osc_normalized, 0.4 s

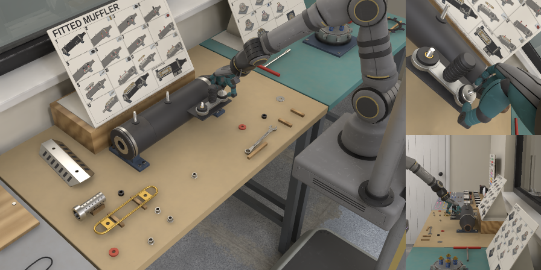R 478 140 931, 0 0 -100, 100 -1 0, 26, tips 13 13 91, 13 66 92, 5 37 62. Base. Camera -304 1087 1828, 51 -56 -66, -74 -67 0

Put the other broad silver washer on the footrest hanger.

[-0.002, 0.002, 0.335, 0.000, 0.000, 0.000, 0.36, 0.000, 0.000, 0.000, 0.000, 0.000, 0.000, 0.000, 0.000, 0.000, 0.000, 0.000, 0.000]
